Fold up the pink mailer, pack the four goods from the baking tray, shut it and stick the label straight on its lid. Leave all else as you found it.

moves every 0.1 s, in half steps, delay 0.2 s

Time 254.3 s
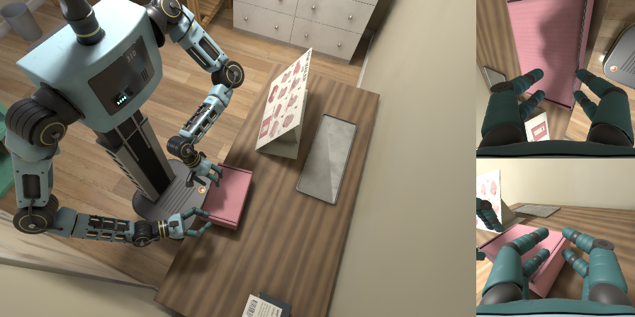C563 R471749316595516525523515404018t518483631i519517631m481517631r481483631e359691306 L475745355538592488412540526044t519537631i519476631m481476631r481537631e489686427

L595376511516500555500t500489501i500502501m500502501r500488500
L589404511515500546500i500500501m500500501r500491500
L560438508510500530500t500495499i500511497m500511497r500490498
L527470506t500497500i500501500m500501500r500497500
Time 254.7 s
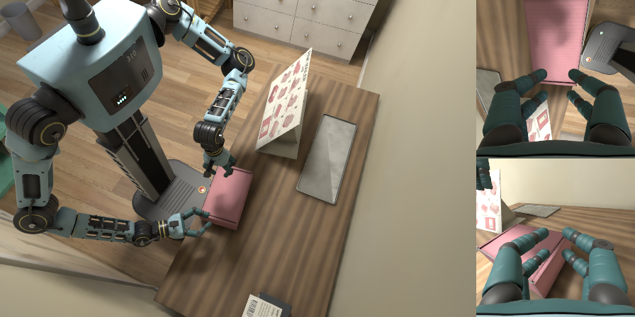C563 R471749316595516525523515404018t518483631i519517631m481517631r481483631e359691306 L487724356510599497405510529026t519523631i519481631m481481631r481524631e498677431

L507490504501500504500t500495498i500507498m500507498r500493498
Lt500501500i500496501m500496501r500501501
Lt500500501i500496501m500496501r500501501
Lt500501501
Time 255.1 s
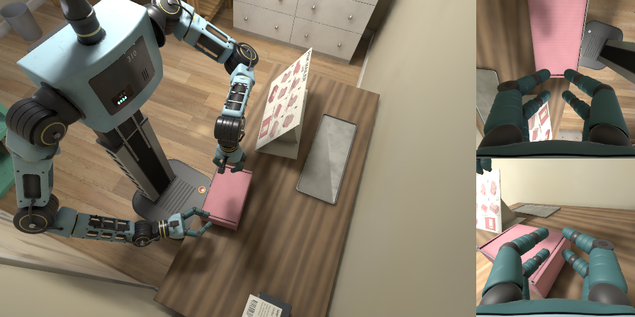C563 R471749316595516525523515404018t518483631i519517631m481517631r481483631e359691306 L492719356500600500404500529016t519518630i519486630m481486630r481517630e501673432

R506498494492500500500
R518496474477504499500
R537492442454508498500 L499498502
R558486407427514498500e529502488
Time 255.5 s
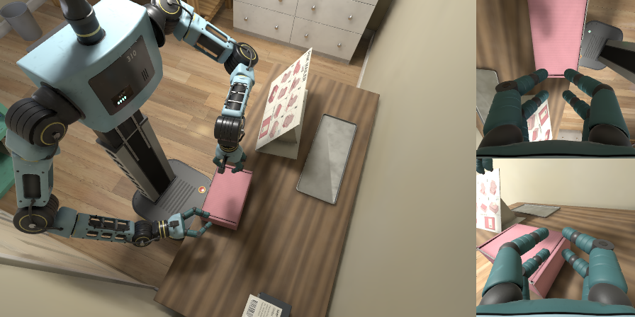C563 R471749315595516525523514404018t518483631i519517631m481517631r481483631e359691306 L492719357500600500404500529021t519519631i519482631m481481631r481519631e501673432

R573476374403518501500e541500481
R581462347384518508500e549496476
R582450331373518517500e554494475
R575436324371516525500
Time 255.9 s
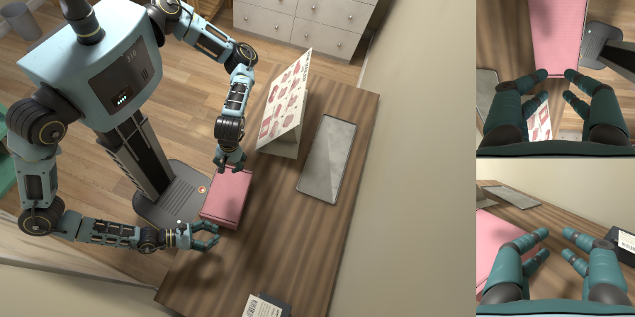C563 R481747300597523510516474405018t518483631i519517631m481517631r481483631e363692304 L492719356500600500404500529022t519519631i519481631m481481631r481519631e501673432

R563428329375514532500e557488472
R548424343386510538500e554486475
R535428366402508541500e549486477
R524436394421504538500e543488484
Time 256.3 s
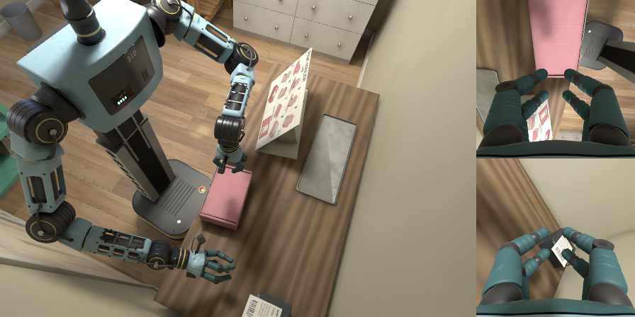C563 R493738271593533482517420442018t518483631i519517631m481517631r481483631e372690299 L492719356500600500404500529022t519519631i519481631m481481631r481519631e501673432

R515450425442502532500e533492487
R508466454464502522500e523496493
Re514498496
hold
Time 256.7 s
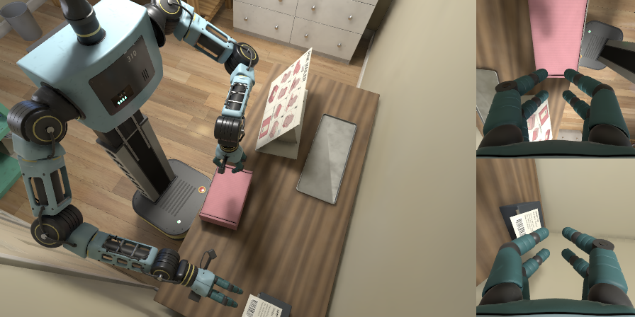C563 R497729253585540465534408479018t518483631i519517631m481517631r481483631e378688296 L492719356500600500404500529022t519519631i519481631m481481631r481519631e501673432

R498496499497500501500
hold
hold
R499498502
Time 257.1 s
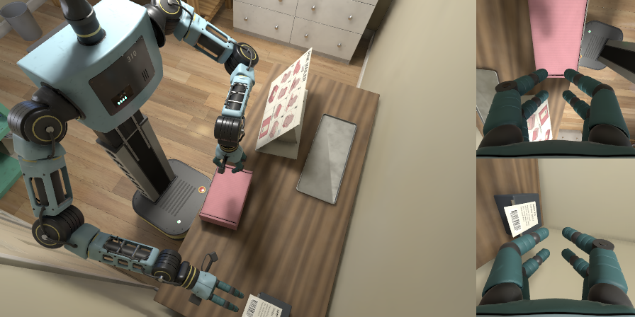C563 R497728252583541463537409483018t518483631i519517631m481517631r481483631e380687295 L492719356500600500404500529022t519519631i519481631m481481631r481519631e501673432

R499502502 L499504504
R499516502e503520503 L499518504e501516498
R499534504e503538503 L499536504e501534498
R499552504e505554504 L499552502e501550498
R499562502e507560504 L499562502e499558497
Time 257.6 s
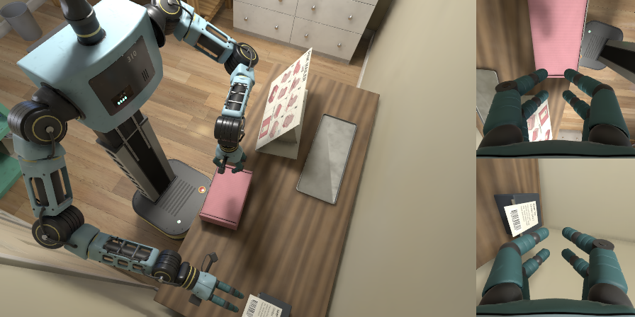C563 R497728251583541463537409484018t518483631i519517631m481517631r481483631e380688295 L492720356500600500404500529022t519519631i519481631m481481631r481519631e501673432

R499564502e507560504 L499564502e498558499
R499560504e506558502 L499560502e498556499
R499552504e503554499 L499554502e501554498
R499552504e503554499 L499552502e501554498
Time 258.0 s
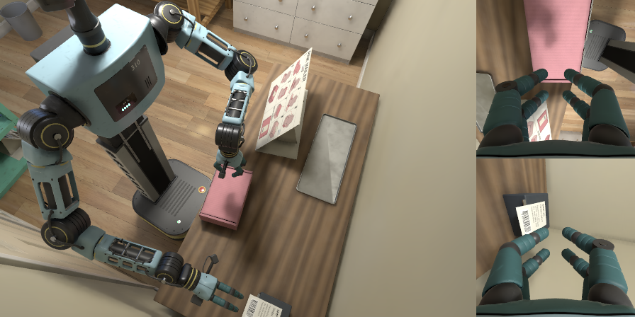C563 R497738251583541463537409483018t518483631i519517631m481517631r481483631e380697296 L492729356500600500404500529022t519519631i519481631m481481631r481519631e501682432

R499552504e503554499 L499554504e501556498
R499554502e504556499 L499556502e501556498
R499548502e501554498 L499550504e501554498
R499534502e499546496 L499536502e503546497
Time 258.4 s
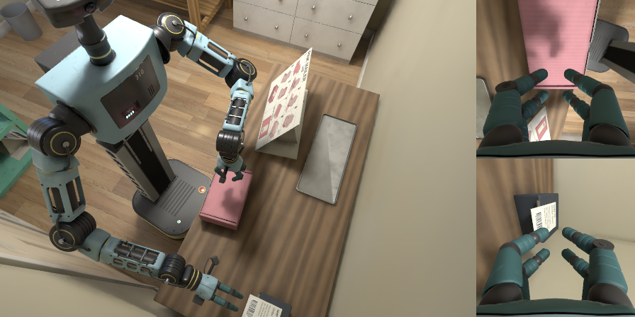C563 R497747251583541463537409483018t518483631i519517631m481517631r481483631e380706296 L492738356500600500404500529022t519519631i519481631m481481631r481519631e501691432

hold
hold
hold
hold
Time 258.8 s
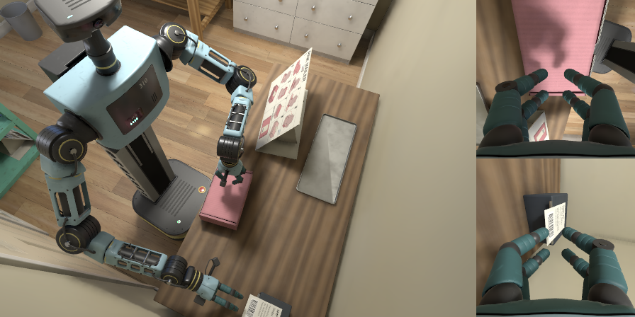C563 R497753251583541463537409483018t518483631i519517631m481517631r481483631e380713296 L492745356500600500404500529022t519519631i519481631m481481631r481519631e501698432

R508516500497498495500t500497500i500503500m500503500r500497500
R519532500495498488500
R526546498493496483500
R528548498493496483500
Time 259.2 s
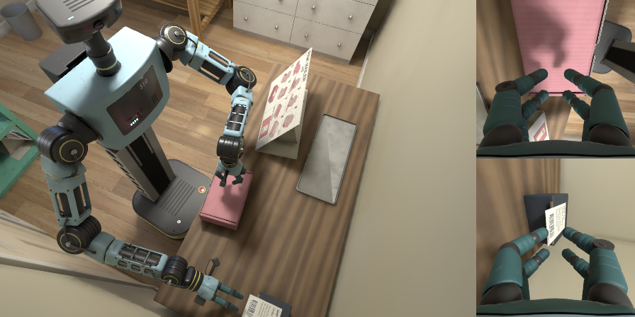C563 R497755251584540463536408484020t518482631i519518631m481518631r481482631e380714296 L492745356500600500404500529022t519519631i519481631m481481631r481519631e501699432

R530536497
R531520493
R531506493499500497500
R528500492
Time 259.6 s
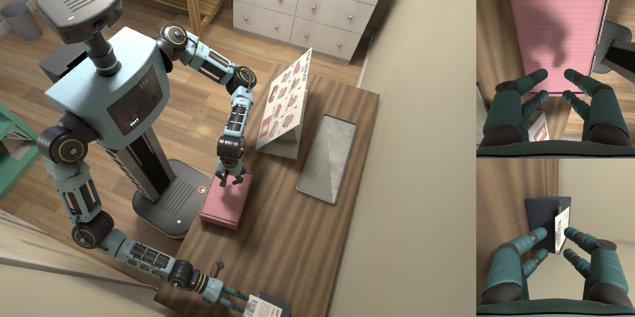C563 R503761250588531464529405488024t518480631i519520631m481520631r481480631e388717300 L492745356500600500404500529022t519519631i519481631m481481631r481519631e501699432

R518500495
hold
hold
Rt500505500i500495500m500496500r500505500
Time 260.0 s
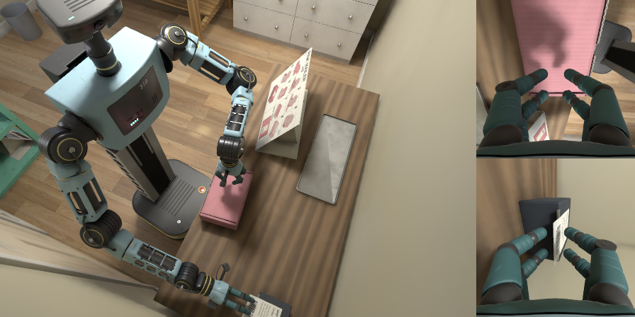C563 R507762249588530464528405488024t518480631i519520631m481520631r481480631e394716300 L492745356500600500404500529022t519519631i519481631m481481631r481519631e501699432

hold
Rt500505500i500495500m500496500r500505500
Rt500505500i500495500m500496500r500506500
Rt500505500i500495500m500496500r500505500
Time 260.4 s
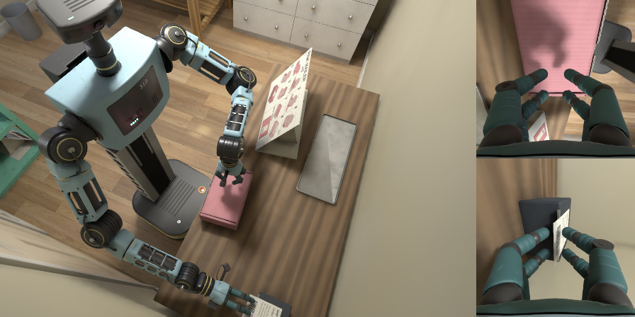C563 R507762249588531464528405488016t518484631i519516631m481517631r481484631e395716300 L492745356500600500404500529022t519519631i519481631m481481631r481519631e501699432

Rt500505500i500495500m500496500r500506500
Rt500505500i500495500m500496500r500506500
Rt500505500i500495500m500496500r500506500
Rt500505500i500495500m500496500r500505500
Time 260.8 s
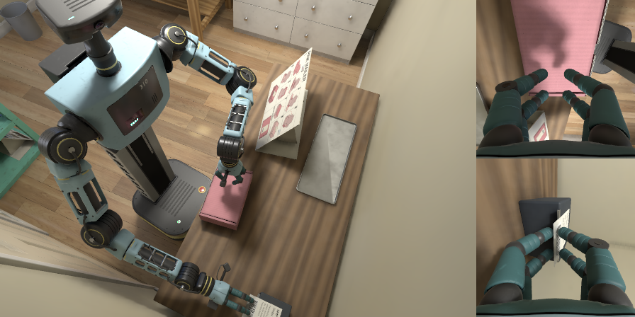C563 R507762249588531464528405488004t518490631i519511631m481513631r481490631e395716300 L492745356500600500404500529022t519519631i519481631m481481631r481519631e501699432

Ri500498500m500496501
Ri500500499m500496500
R499498502t500503499i500495498m500498499r500504498
Rt500504498i500492497m500496498r500507497
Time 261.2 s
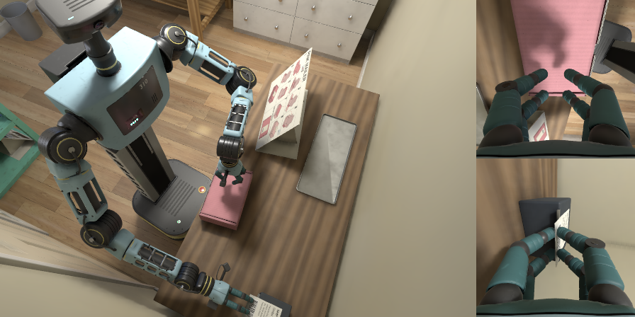C563 R507762249588531464528405488000t518494632i519509632m481509631r481494632e395716300 L492745356500600500404500529022t519519631i519481631m481481631r481519631e501699432

hold
R499496502
R497484503m500496498
R494468505r500505498
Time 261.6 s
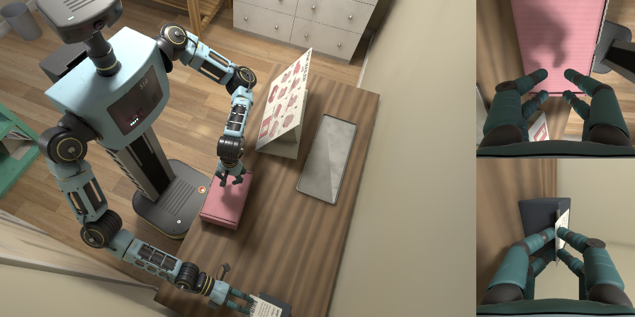C563 R507762249588531464528405488000t518495631i519508632m481509631r481495631e395716300 L492745356500600500404500529022t519519631i519481631m481481631r481519631e501699432

R490446505499500497500
R482426509497500495500m500496498
R480412511496500492500
R482414511496500492500
